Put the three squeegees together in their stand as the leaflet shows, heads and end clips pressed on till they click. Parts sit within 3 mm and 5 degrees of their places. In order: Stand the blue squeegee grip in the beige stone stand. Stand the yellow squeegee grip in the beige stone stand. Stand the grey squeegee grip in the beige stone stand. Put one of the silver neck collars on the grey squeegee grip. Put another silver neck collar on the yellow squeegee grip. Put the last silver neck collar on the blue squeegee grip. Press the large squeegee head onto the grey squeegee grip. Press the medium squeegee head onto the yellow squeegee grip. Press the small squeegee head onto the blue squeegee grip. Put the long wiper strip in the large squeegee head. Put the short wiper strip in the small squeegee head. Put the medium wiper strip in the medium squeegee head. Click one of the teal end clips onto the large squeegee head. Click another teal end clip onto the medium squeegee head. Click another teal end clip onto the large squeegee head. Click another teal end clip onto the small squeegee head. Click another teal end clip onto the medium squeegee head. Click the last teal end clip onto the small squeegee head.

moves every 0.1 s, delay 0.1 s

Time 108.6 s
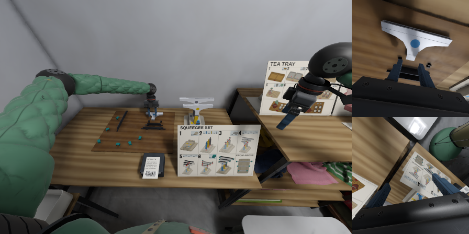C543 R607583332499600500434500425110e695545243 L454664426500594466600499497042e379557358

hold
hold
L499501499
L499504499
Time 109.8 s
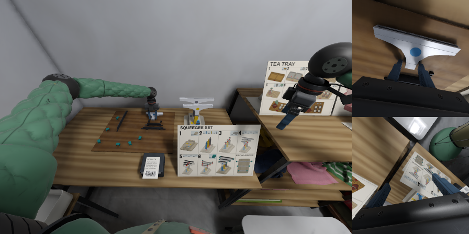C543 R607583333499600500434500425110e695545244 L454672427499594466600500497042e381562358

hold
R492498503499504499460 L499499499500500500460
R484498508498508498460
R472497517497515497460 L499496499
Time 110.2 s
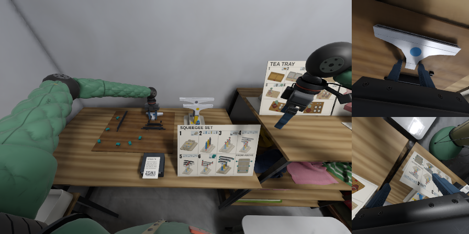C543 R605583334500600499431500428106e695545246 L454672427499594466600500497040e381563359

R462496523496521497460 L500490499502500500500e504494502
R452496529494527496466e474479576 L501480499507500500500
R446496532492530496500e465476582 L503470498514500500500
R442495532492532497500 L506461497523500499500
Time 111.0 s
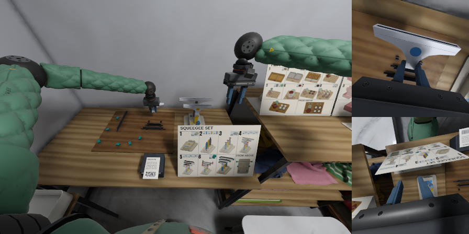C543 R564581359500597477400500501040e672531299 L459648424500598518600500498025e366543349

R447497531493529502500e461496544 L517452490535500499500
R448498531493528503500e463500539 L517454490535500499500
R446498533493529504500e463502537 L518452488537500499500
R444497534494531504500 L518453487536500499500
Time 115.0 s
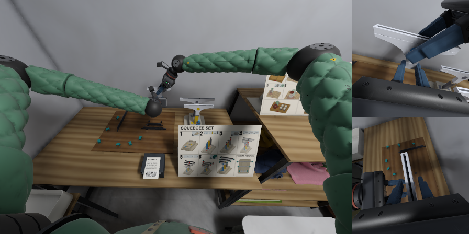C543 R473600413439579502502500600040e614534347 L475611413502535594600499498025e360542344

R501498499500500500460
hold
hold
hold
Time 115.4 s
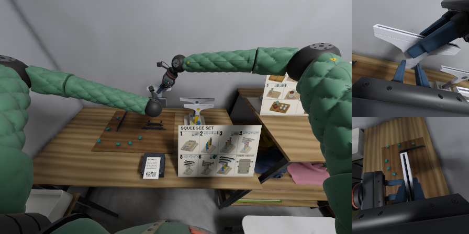C543 R473600414439579501502500600016e614534347 L476611413502534594600499498025e360542344

hold
hold
L501499499500500501517
hold
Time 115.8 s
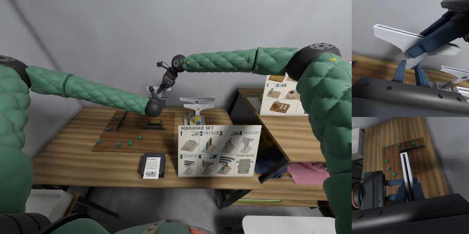C543 R473600413439579501502500600016e614534347 L475611413502534594600499498025e360542344

hold
hold
L501497496
L501496492
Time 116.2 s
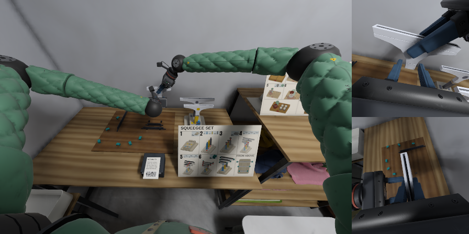C543 R473600413439579502502500600016e614534347 L475611413502534594600500498042e360542344

L500494486
L499492480e497498498
R504499497 L492494477497499500500e490496493
R511500494 L482499476493500500500e482497484
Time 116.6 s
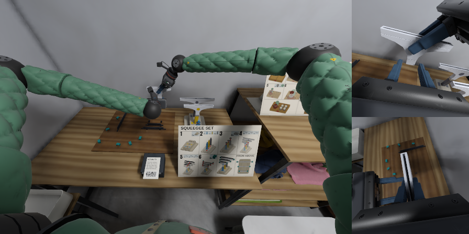C543 R473600413439579501502500600016e614534347 L475609407502535594600500498042e359541342

R522502490 L469507480488500500500e470498473
R535504486 L457515488483500500500e463499464
R547507481e537507483 L448524494479500500500e460499458
R555509477e543509478 L445529499477500501500
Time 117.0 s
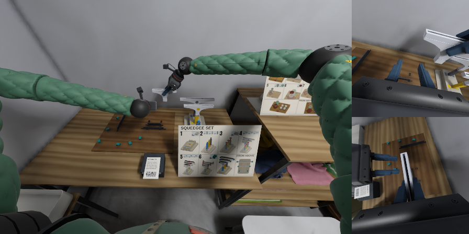C543 R484602409439579502503500600016e622534343 L460614401502553585600500498042e346539331

R561511475 L442533502476500501500e466513460
R563513474 L442534503476500501500e472517465
R560515475 L443536503476500500500e480510473
R561516475 L442535504476500500500e485511479
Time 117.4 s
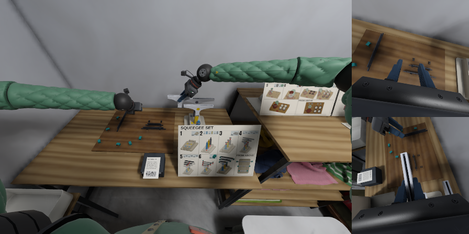C543 R509608399438579502503499600016e644537331 L435629402501579562600500498042e330543313

R557519477 L444535504476500501500e491515488
R550521479 L445536503476501501500e499509499
R540523483 L447537503476501501500e503504506
R528521488 L449538502477500501500e509504515
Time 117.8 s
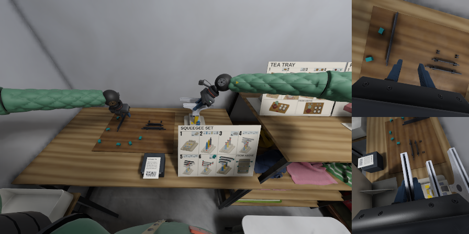C543 R532617390438579502503500600016e662543315 L411645405501595531600500497042e325548305

R517517493 L457537501480500501500
R507509497 L469529502485500501500
R502504498e497506504 L480523500489500501500e510513518
Re496503505 L489515499493500501500e507515513
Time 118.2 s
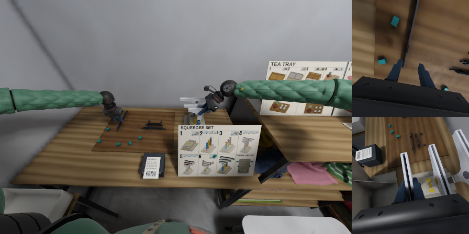C543 R537623388439579501502500600016e667547310 L394660406501600504600499497042e327549308

L496507498
hold
hold
hold
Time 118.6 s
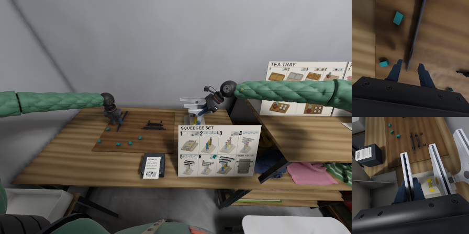C543 R537623387439579502502500600016e667547310 L392664405500600500600500497042e328553310

hold
hold
R501499499
R500499499 L500498499
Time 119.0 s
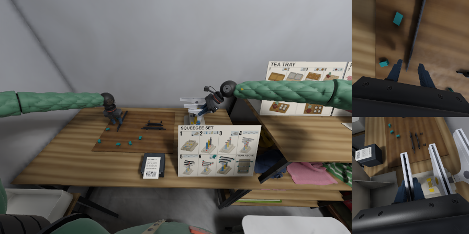C543 R537623388439579502502500600016e667547310 L392664405500600500600500497042e328553310

hold
hold
hold
hold
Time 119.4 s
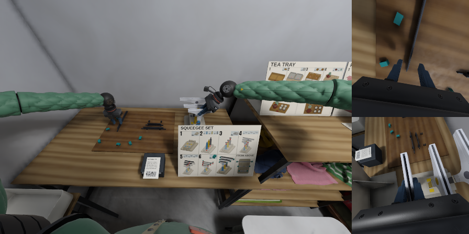C543 R537623388439579502502500600016e667547310 L392664405500600500600500497042e328553310

hold
hold
hold
hold
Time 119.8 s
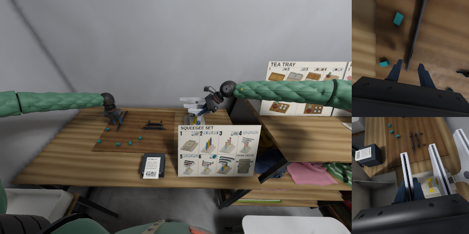C543 R537623388439579502502500600016e667547310 L392664405500600500600500497042e328553310

R501499499
R502502499
R502504498
R502504498
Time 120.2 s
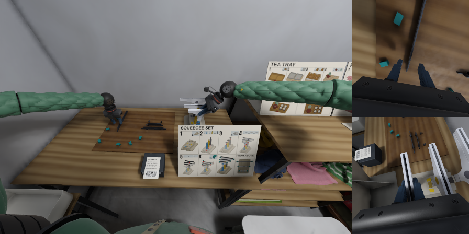C543 R537624388439579502502500600016e667547310 L392664405500600500600500497042e328553310

R501503499
R501504499
R500504499
R501504499
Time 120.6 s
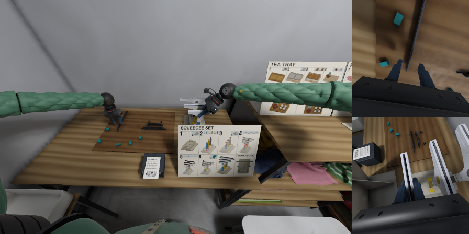C543 R538626388439579502502500600016e667548310 L392664405500600500600500497042e328553310

R501505499
R501506498
R500507498
R500506499
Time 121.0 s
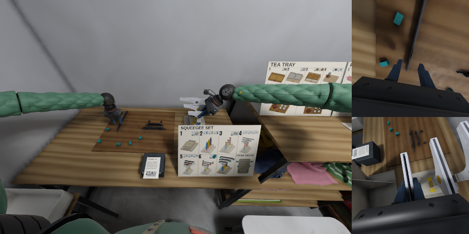C543 R538628388438579502502500600016e667549310 L392664406500600500600500497042e328553310

R501507499
R501509498
R501510498
R500512499
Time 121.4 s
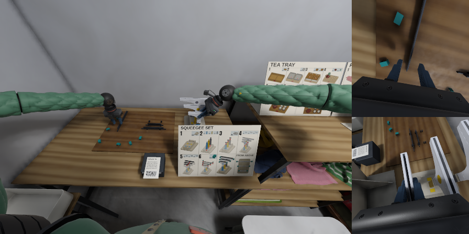C543 R538629388438579502502500600016e667550311 L392664406500600500600500497042e328553310

R500509499
R500507498
R500504498
R500502498
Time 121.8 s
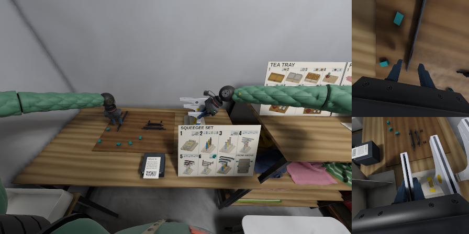C543 R538630389438579502502500600016e667551311 L392664406500600500600500497042e328554311

R500500498
hold
hold
R501498498
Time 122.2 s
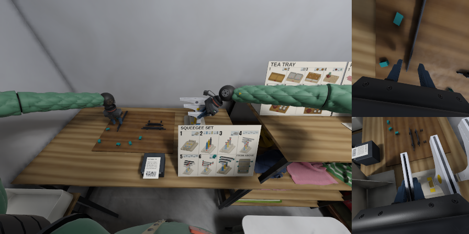C543 R538630388438579501502500600016e666550311 L392664406500600500600500497042e328553310

hold
hold
hold
R500498499500500501520 L500498499500500500477
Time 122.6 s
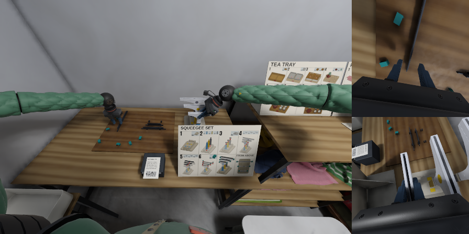C543 R538630388439579501502500600016e666550310 L392664405500600500600500497042e328553310

hold
R501499498500500500500
R501500498 L501499499
hold
